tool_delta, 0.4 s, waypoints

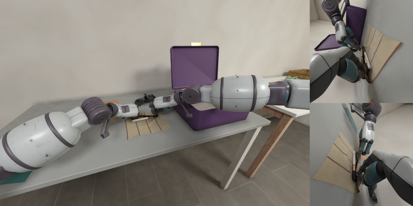R 11 368 588, -25 79 56, -96 -26 -7, 0, tips 22 55 150, 31 68 154, 6 66 152. L -146 371 554, -16 66 74, -93 14 -33, 0, tips 21 -54 152, 30 -69 155, 6 -63 152. Base. Head -16 28. Camera 1212, 0 47 88, 100 0 0

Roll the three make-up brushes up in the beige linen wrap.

R501500499500500500520t500482503i499511501m500514502 L500500500500500500519t501517501i500490499m500486502 B500500500
